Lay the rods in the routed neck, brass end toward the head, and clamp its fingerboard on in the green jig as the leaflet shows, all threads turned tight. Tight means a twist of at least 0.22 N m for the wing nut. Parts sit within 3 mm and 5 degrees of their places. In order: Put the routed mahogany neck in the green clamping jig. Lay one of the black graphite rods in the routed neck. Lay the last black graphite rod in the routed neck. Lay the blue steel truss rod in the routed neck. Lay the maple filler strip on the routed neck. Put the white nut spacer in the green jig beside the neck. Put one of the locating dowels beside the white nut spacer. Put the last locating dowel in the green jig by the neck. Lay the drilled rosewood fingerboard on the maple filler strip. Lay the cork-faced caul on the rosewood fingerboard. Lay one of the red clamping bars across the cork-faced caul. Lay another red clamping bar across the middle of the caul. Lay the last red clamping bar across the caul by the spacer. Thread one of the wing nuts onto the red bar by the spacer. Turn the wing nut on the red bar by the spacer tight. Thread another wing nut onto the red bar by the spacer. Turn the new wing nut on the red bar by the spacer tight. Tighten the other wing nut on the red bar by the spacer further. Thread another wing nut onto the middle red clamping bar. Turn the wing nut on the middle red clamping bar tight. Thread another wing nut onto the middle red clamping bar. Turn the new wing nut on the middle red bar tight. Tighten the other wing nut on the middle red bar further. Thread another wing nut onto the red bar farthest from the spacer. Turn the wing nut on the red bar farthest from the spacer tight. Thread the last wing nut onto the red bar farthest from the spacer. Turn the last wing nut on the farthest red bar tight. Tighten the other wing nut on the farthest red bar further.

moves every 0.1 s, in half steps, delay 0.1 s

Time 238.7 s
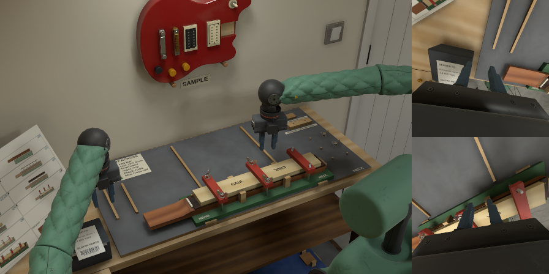C535 R556760600499600500600501507039e685697593 L422758528500600500591500542038e413734405

R597510582500556500500e569520488
R597510582500556500500e566522488
R597518582502556499500e562524489
R598534584502556499500e556530491
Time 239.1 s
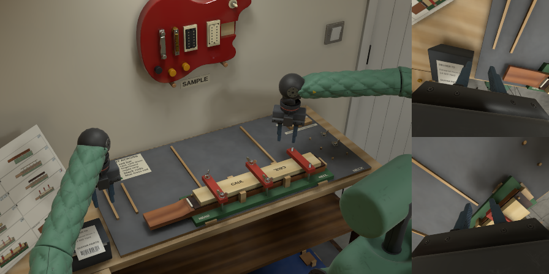C535 R575764617499600500595501468040e702701590 L422758528500600500591500542038e413734405

R600546583500556500500e551534491
R597544582500554500500
R597532582500554500500
R589520575500550500500
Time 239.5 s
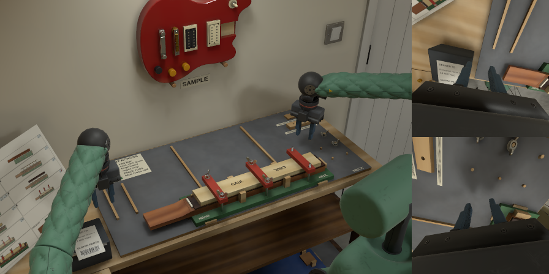C535 R595773635499600500575500434040e714708587 L422758528500600500591500542038e413734405

R583512567502548499500e527518492
R571508557502540499500e518510494
R554504545502530499500e506504498
R538504531500522500500
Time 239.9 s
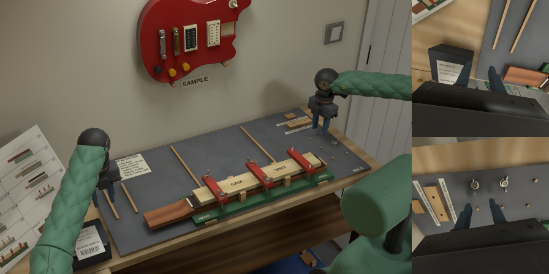C535 R611776648500600500551500414040e721710584 L422758528500600500591500542038e413734405

R524502519500514500500
R513500508
hold
hold
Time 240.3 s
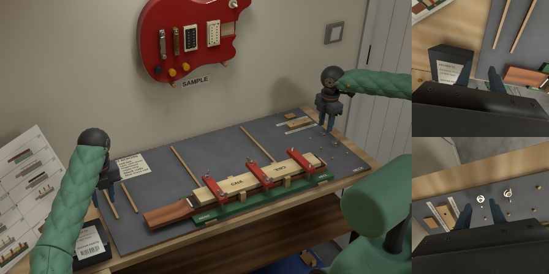C535 R615777652500600500543500410040e722711583 L422758528500600500591500542038e413735405

hold
R502498499
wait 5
R502508499500500500486
R500518497
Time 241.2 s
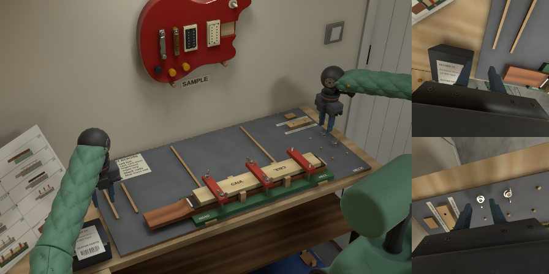C535 R615777652500600500543500410040e722711584 L422758528500600500591500542038e413735405

R500524497
R502522499
R502522499
R502520499
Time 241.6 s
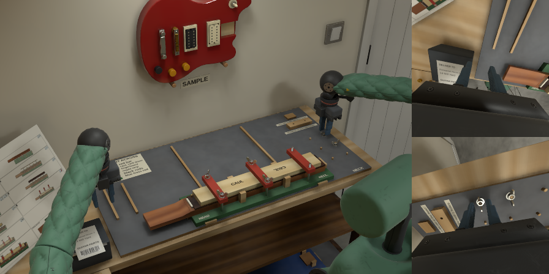C535 R615782652500600500543500410026e722713584 L422758528500600500591500542038e413735405

R502512499
R502504499500500500474
hold
hold
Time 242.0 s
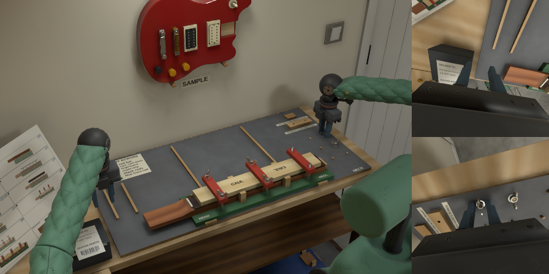C535 R615784652500600500543500410016e722714585 L422758528500600500591500542038e413735405

hold
R502494499
R502486499
R502478499
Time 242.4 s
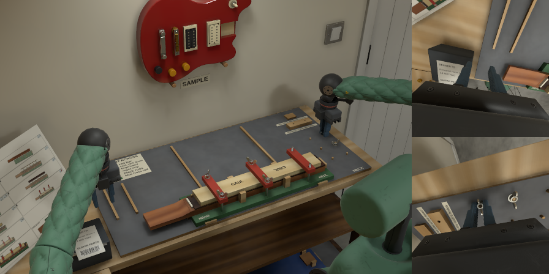C535 R614784652500600500543500410013e722714585 L422758528500600500591500542038e413735405

R503472498
R503472498
R500480497500496500500
R497490492500490500500
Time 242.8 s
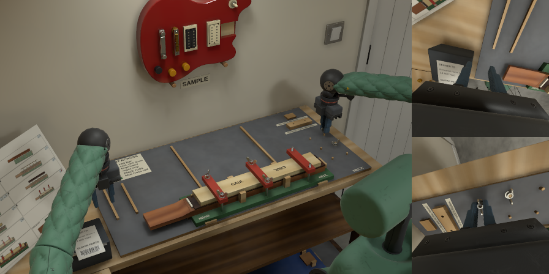C535 R614779651500600500544500410013e722712584 L422758528500600500591500542038e413735405

R490496483500476500500
R482498473500462500500e483494508
R472494463500444500500
R465490454500432500500
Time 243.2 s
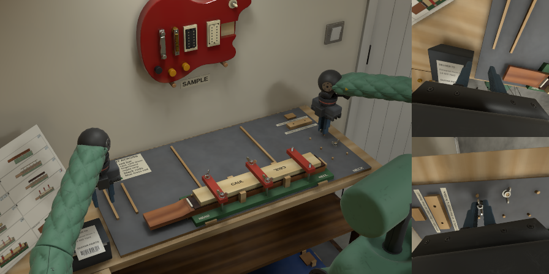C535 R611778647500600500565500424013e721711584 L422758528500600500591500542038e413735405

R459484446500420500500
R458476444500414500500
R455468441498410501500e474492512
R456464438498408501500e471488512
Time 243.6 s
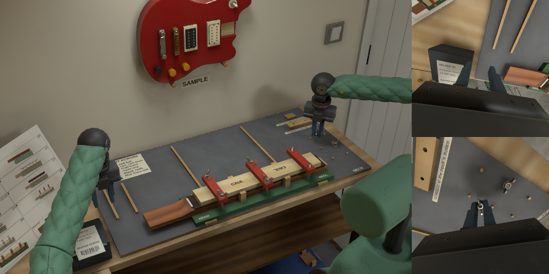C535 R602774635500600500597500475013e718711586 L422758528500600500591500542038e413734405

R455460441500410500500e471488512
R455462441500410500500e467488512
R454458439498408501500
R455452441498410501500
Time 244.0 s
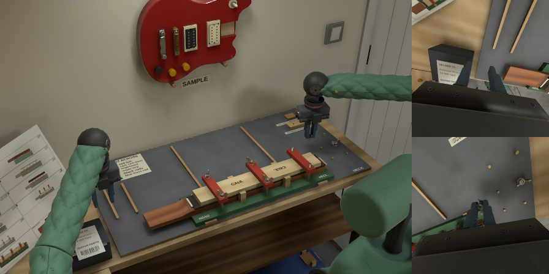C535 R592767623500600500592500538013e714708587 L422758528500600500591500542038e413735405

R454438439500408500500
R456432438500408500500e458478511
R457440440498410501500e458480511
R459456443498414501500e458488514
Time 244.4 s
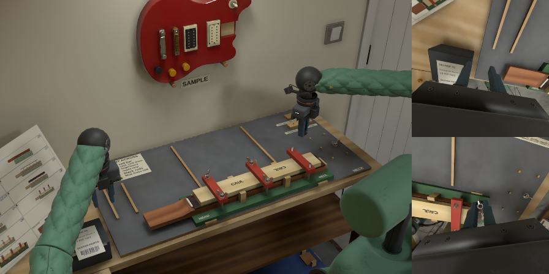C535 R583755611500600500551500586013e707703588 L422758528500600500591500542038e413734405

R463476450500424500500e459498516
R469490458500438500500e462504516
R479498468498452501500e471508514
R485498476498466501500
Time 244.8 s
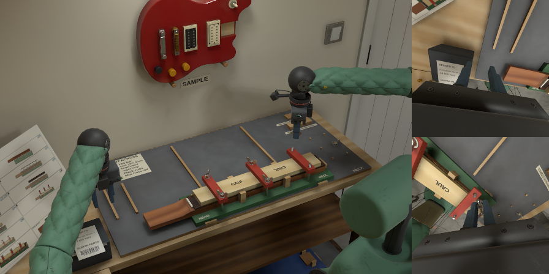C535 R575752602500600500506500600013e702703590 L422758528500600500591500542038e413734406

R495500486500482500500
R500502493500492500500
R502504499
R503506500
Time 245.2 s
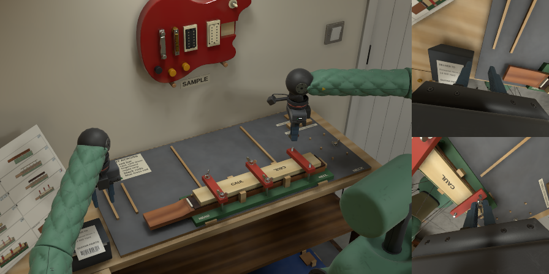C535 R574753601500600500497500600013e700704591 L422758528500600500591500542038e413734405

hold
hold
hold
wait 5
R503508498
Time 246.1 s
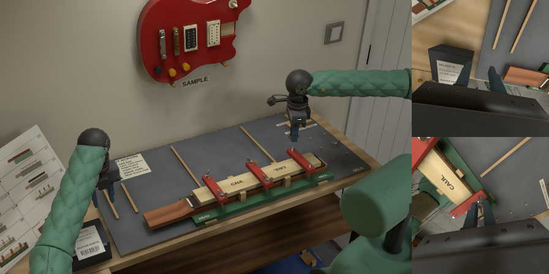C535 R574753601500600500498500600013e700704591 L422758528500600500591500542038e413734405

R503520498
R503530500
R503530500
R502526499
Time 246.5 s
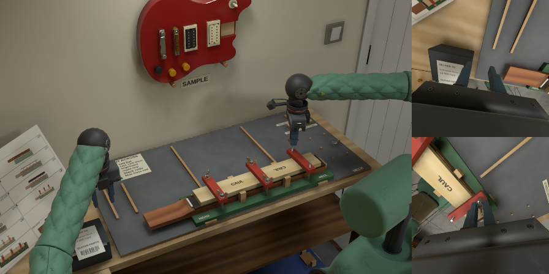C535 R574759601500600500498500600013e701707592 L422758528500600500591500542038e413734405

R503518498
R503516498
R503516498501506502500
R502512499500544500500e488494501
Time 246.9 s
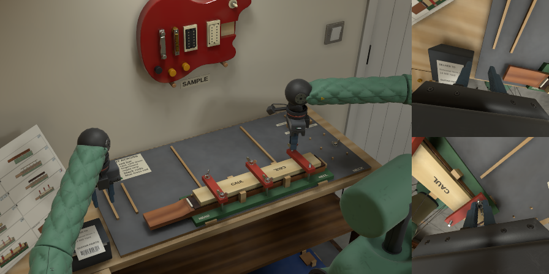C535 R574763601500600500499500600013e701708593 L422758528500600500591500542038e413734405

R502502499500586500500e488480497
R502498499500608500500
R502498499500614500500e489478496
R503498500500614500500
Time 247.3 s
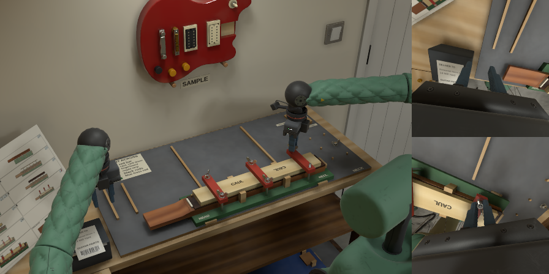C535 R574764601500600500563500578013e701704591 L422758528500600500591500542038e413735405

R503498500500608500500
R503498500500570500500e489486498
hold
hold
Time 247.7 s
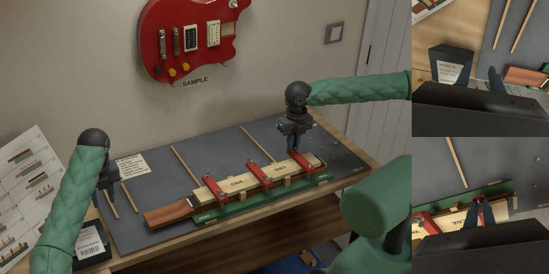C535 R574764601500600500593500536013e700700590 L422758528500600500591500542038e413735406

hold
R503498500501500502533
hold
hold
hold
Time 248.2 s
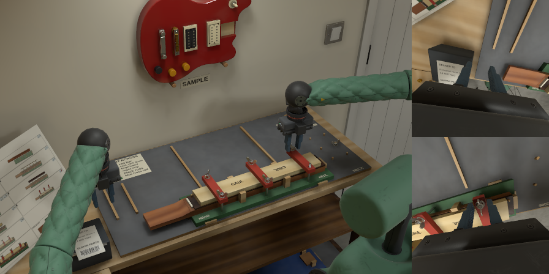C535 R574764601500600500593500536046e701700589 L422758528500600500591500542038e413735406

R502492499
R502486499
R497482492
R484486482
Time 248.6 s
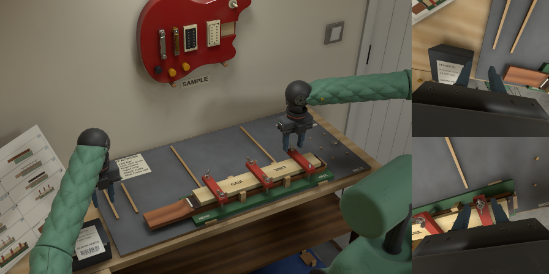C535 R574762601500600500593500536046e700699589 L422758528500600500591500542038e413735405

R476490465500494500500
R473496448500484500500
R474496452500476500500
R474498479500472500500
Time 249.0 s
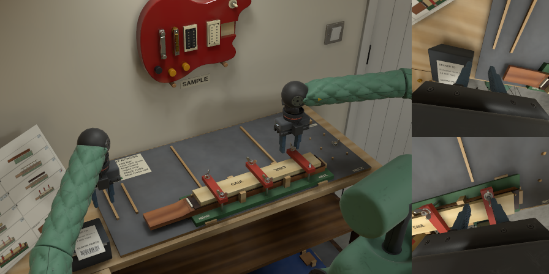C535 R569761593500600501590500543046e695698590 L422758528500600500591500542038e413735406

R479498508498472501500e465506514
R486500528498472501500
R496498538500472500500
R506498545500472500500
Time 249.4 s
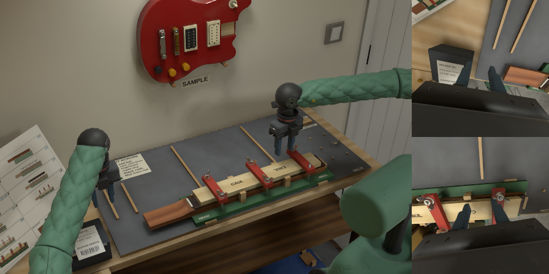C535 R565761595500600500580500560046e691699592 L422758528500600500591500542038e413734406

R518496537501472502500
R532496519501472502500
R541496494501474502500
R540498477500472500500
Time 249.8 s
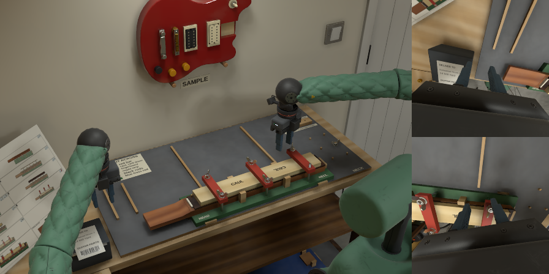C535 R569761601500600500567500574046e697702592 L422758528500600500591500542038e413734405

R537498462500472500500e525506494
R533498450500472500500
R523496450500474500500
R503498458500474500500
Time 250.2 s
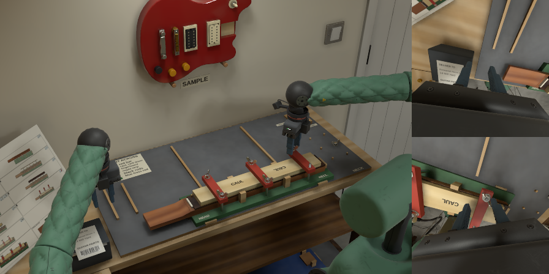C535 R575761594499600500551500586047e703703590 L422758528500600500591500542038e413734405

R484498475499474498500
R473498490499472498500
R470498510500472500500
R470498523500474500500
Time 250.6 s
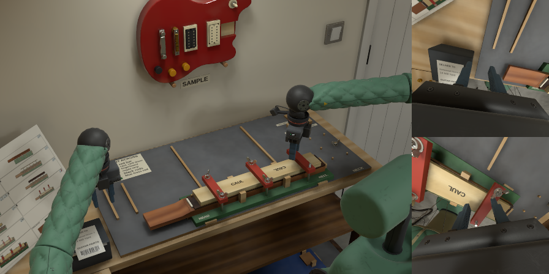C535 R572761590500600500533500594046e698704592 L422758528500600500591500542038e413734406

R477498532500474500500
R490498537500472500500e480510510
R512498533501472502500
R531496524501472502500
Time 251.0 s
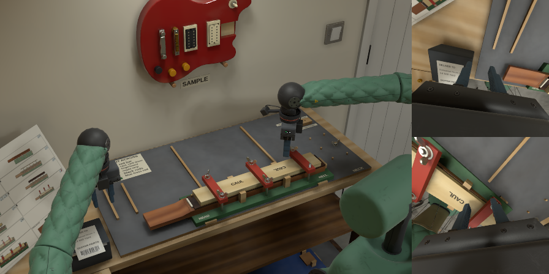C535 R568761596501600500515500599046e695705593 L422758528500600500591500542038e413735406

R544496509501472502500
R551496494500472500500
R552498483500474500500
R548498471500474500500
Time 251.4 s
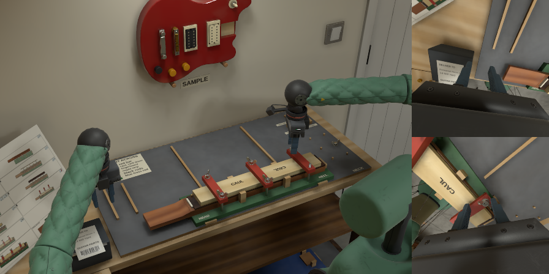C535 R576761597500600500494500600046e704709591 L422758528500600500591500542038e413735405

R535498466500474500500e522506493
R512498466500472500500
R490498473500472500500
R474498485500472500500
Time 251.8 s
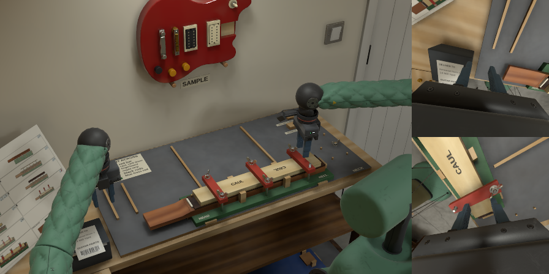C535 R581761591500600500475500597046e707709591 L422757528500600500591500542038e413735405

R464498499500472500500
R456498508500472500500
R463498518498472501500
R484496529498474501500
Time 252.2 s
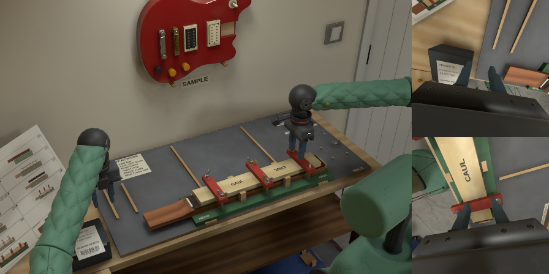C535 R573761591500600500457500590046e699709594 L422758528500600500591500542038e413734406

R510496533500474500500
R530498530501472502500e516512498
R528500524501480502500
R511500524500490500500
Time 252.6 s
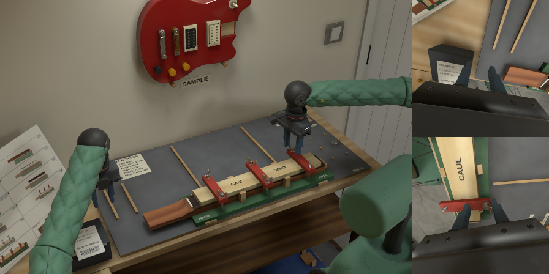C535 R575761598500600500440500580046e702711593 L422758528500600500591500542038e413734405

R496500521
hold
hold
hold
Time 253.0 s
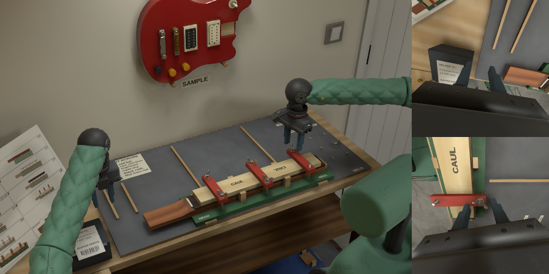C535 R574761601500600500438500579046e701712594 L422758528500600500591500542038e413734405

hold
hold
R502494499
R502488499
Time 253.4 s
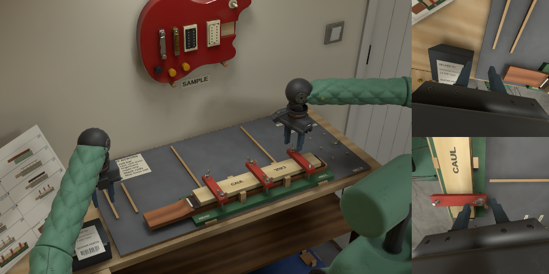C535 R575761601500600500439500579046e701712594 L422758528500600500591500542038e413734405

R502486499
R504486499
R510490503
R517494510500502500500
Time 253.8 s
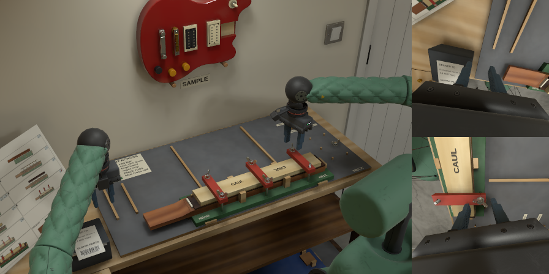C535 R575759601500600500438500579046e701711593 L422758528500600500591500542038e413734405

R533498520500504500500
R548500531500506500494
R566508545501508502500e545520486
R579520555500510500500e557526482
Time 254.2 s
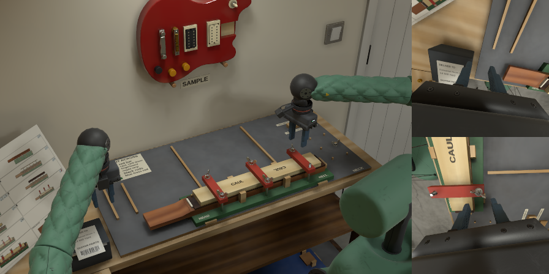C535 R582759606500600500441500581040e709714591 L422758528500600500591500542038e413734405

R593538563500512500500e564536479
R598552567500512500500e566544478
R600554570500514500500e560542477
R600544570500514500500e556538475
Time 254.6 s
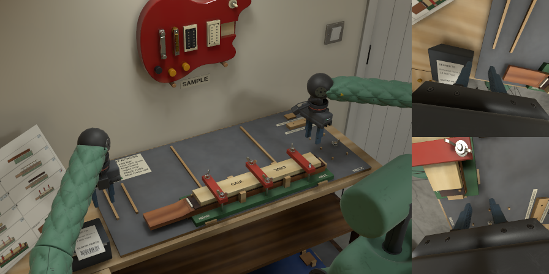C535 R600768619500600500448500585040e724721585 L422758528500600500591500542038e413734405

R589532561502512499500e544530479
R578524554502510499500e537528482
R561516541e522516489
R546512531500506500500
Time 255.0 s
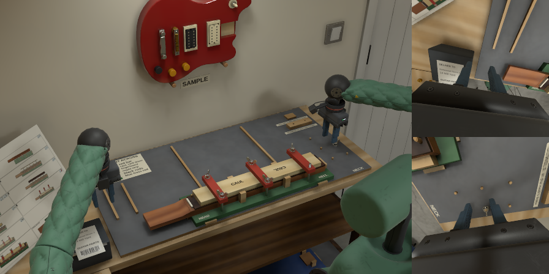C535 R617775632500600500455500589040e734727580 L422758528500600500591500542038e413734405

R527506520
R517504510
R507500502
hold
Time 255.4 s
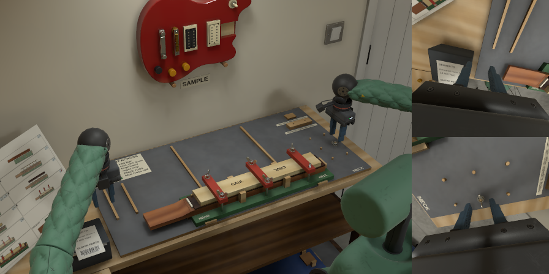C535 R622777636500600499457500590040e736728579 L422758528500600500591500542038e413734405

hold
hold
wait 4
R502506499501500502486
R502518499
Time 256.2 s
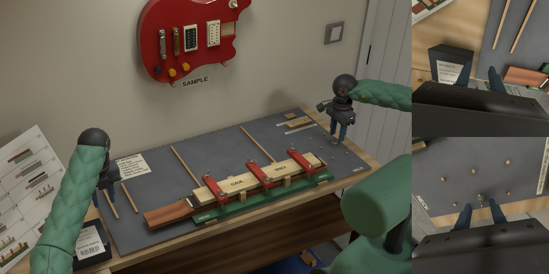C535 R622777636500600500457500590040e736728579 L422758528500600500591500542038e413734405

R502524499
R502524499
R502522499
R500520497
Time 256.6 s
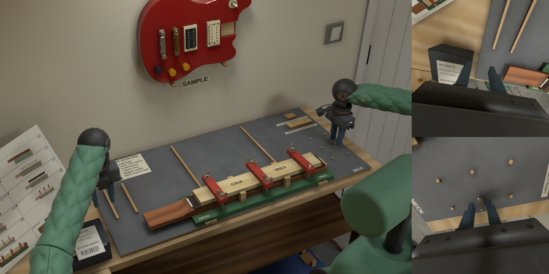C535 R622782636499600500457500590026e736730579 L422758528500600500591500542038e413734405

R500512497
R502504499500500500474
hold
hold
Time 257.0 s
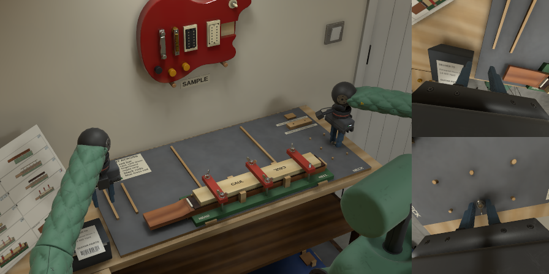C535 R622784636500600500457500590013e736731579 L422758528500600500591500542038e413734405

hold
R502496499
R502486499
R502476499
R500470497
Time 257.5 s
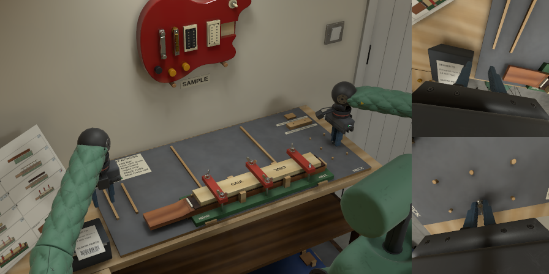C535 R622783636500600500457500590013e736730579 L422758528500600500591500542038e413734405

R500472497
R498482494
R494490485
R484496469e486490508
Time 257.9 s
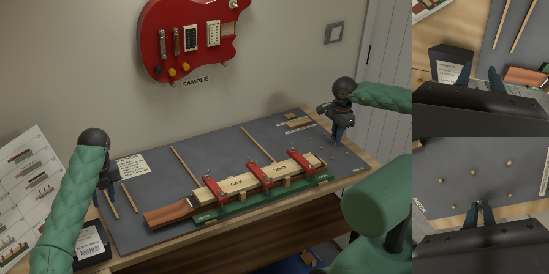C535 R622779635500600500457500590013e736729579 L422758528500600500591500542038e413734405

R472492453
R459484433
R450474417
R442454403
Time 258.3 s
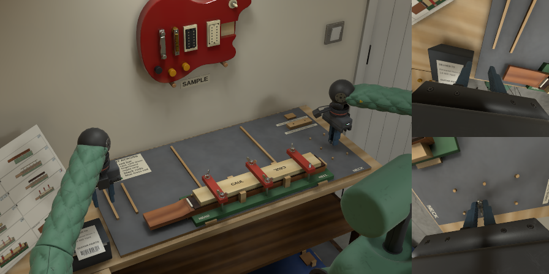C535 R615777625500600500457500590013e734727581 L422758528500600500591500542038e413734405

R437434397e457460520
R435416394e452446519
R436406395
R436414395
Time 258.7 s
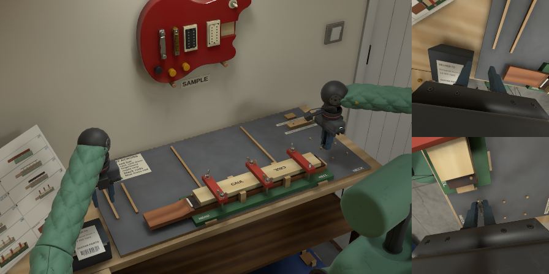C535 R602763604500600501457499590013e725717583 L422758528500600500591500542038e413735405

R440434400
R445460411e442458519
R455480424
R468494444
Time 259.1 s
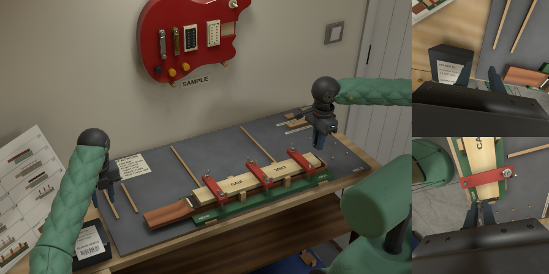C535 R590752585500600501457499590013e715708586 L422758528500600500591500542038e413734406

R478496461
R492500479
R497502490
R502504496
